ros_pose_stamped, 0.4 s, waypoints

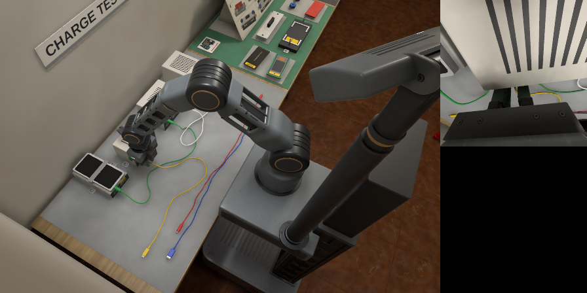R 496 142 53, -2 0 -100, 0 -100 0, 15. Base. Camera 42 520 1050, 21 -48 -85, -88 -47 4
pose: {position: {x: 0.4961, y: 0.1424, z: 0.0535}, orientation: {x: 1.000, y: 0.001, z: -0.009, w: 0.000}}
gripper: {position: 0.0147}
base: {forward: 0.0000, left: 0.0000, turn_left: 0.000}

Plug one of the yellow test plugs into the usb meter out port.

pose: {position: {x: 0.5047, y: 0.1429, z: 0.0534}, orientation: {x: 1.000, y: 0.000, z: 0.002, w: -0.001}}
gripper: {position: 0.0004}
base: {forward: 0.0002, left: 0.0000, turn_left: -0.001}
